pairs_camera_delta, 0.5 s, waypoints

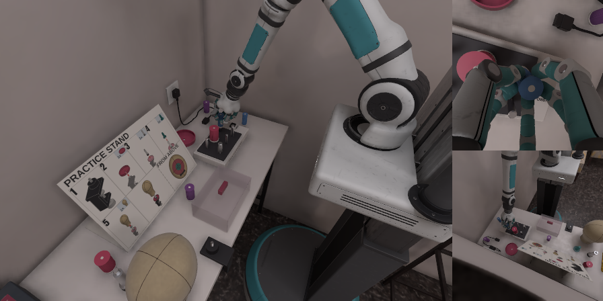R -22 -149 1063, -32 45 83, 85 -25 46, 22, tips 0 -19 147, 20 -6 146, 11 15 146, -11 16 147, -18 -6 146. Base. Camera 772, 3 -71 -70

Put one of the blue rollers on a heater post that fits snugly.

position x=+0 y=+9 z=+9 rotation rx=+0.2 ry=+0.1 rz=-0.1 grip=-14 thumb thumb_x=-1 thumb_y=+11 thumb_z=-5 index index_x=-12 index_y=+3 index_z=-6 middle middle_x=-9 middle_y=-14 middle_z=-9 ring ring_x=+9 ring_y=-17 ring_z=-10 little little_x=+15 little_y=+8 little_z=-9 | base forward=+0 left=+0 turn_left=+0.0
